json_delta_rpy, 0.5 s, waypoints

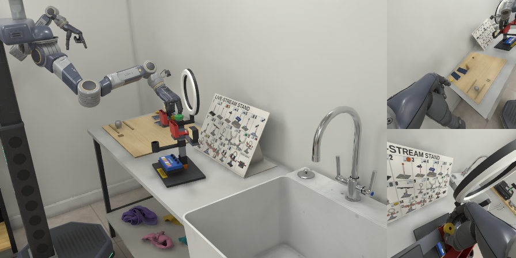R 528 -500 245, 0 0 -100, 40 -92 0, 23, tips 15 28 124, 24 64 125, 6 66 125, -9 40 62, -21 39 56. L 348 330 495, -8 -16 -98, -91 42 0, 62, tips 15 5 124, 15 -99 126, 6 -44 74, -10 -40 66, -21 -40 59. Base. Camera -224 -2049 828, 45 82 -36, 86 -50 -8

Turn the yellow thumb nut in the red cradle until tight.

{"right": {"position": {"x": -0.3, "y": -0.2, "z": -0.5}, "rotation": {"roll": -0.1, "pitch": 0.1, "yaw": -59.5}, "thumb": {"thumb_x": -0.4, "thumb_y": -1.1, "thumb_z": 0.0}, "index": {"index_x": 0.7, "index_y": 0.7, "index_z": 0.1}, "middle": {"middle_x": 0.2, "middle_y": 0.8, "middle_z": -0.2}, "ring": {"ring_x": 0.0, "ring_y": 0.0, "ring_z": -1.4}, "little": {"little_x": 0.1, "little_y": 0.1, "little_z": -1.3}}, "left": {"position": {"x": -0.1, "y": 0.3, "z": -0.3}, "rotation": {"roll": -0.1, "pitch": 0.1, "yaw": 0.1}, "thumb": {"thumb_x": 0.0, "thumb_y": -0.8, "thumb_z": 0.0}, "index": {"index_x": 0.0, "index_y": 1.0, "index_z": 0.0}, "middle": {"middle_x": 0.0, "middle_y": 0.4, "middle_z": -0.6}, "ring": {"ring_x": 0.0, "ring_y": 0.0, "ring_z": 0.2}, "little": {"little_x": 0.3, "little_y": 0.0, "little_z": 0.0}}, "base": {"forward": 0.0, "left": 0.3, "turn_left": 0.0}}
